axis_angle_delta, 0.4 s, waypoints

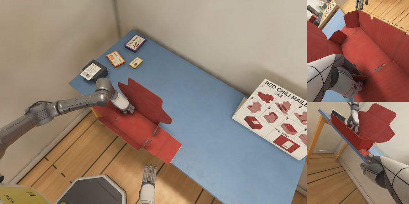R 387 -228 785, 19 11 -98, 86 47 22, 36, tips 30 104 101, 29 155 104, 5 159 118, -19 157 105. L 641 157 825, 16 22 -96, -12 97 20, 14, tips 19 -52 130, 27 -67 136, 5 -97 134, -11 -102 131. Base. Camera 367 -247 1828, 38 25 -89, 60 -80 3

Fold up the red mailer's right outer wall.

right position: -0.6 0.4 -1.0; rotation: 0.08 -0.49 -0.87 1.6; gripper: 3.8; thumb: 0.0 0.0 -0.1; middle: 0.0 0.7 -0.8
left position: -0.1 0.2 -1.2; rotation: 0.92 0.39 -0.11 1.7; gripper: 0.0; thumb: 0.4 -1.6 -0.9; index: -0.2 0.9 -0.2; middle: 0.1 -0.5 0.1; ring: 0.0 0.0 0.0
